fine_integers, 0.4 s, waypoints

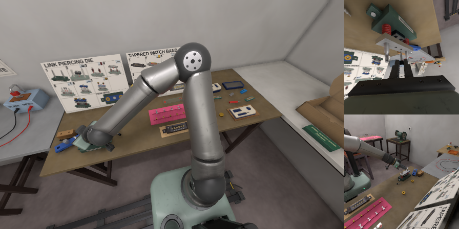R 344 477 111, 45 68 -57, -84 55 0, 11. Base. Camera 6 133 585, 60 -14 -79, -23 -97 0
34372,47654,11064,-10655,19681,5504,1137,0,0,0

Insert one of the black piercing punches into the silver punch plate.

34286,47675,9925,-10740,19631,5497,0,-5,55,0
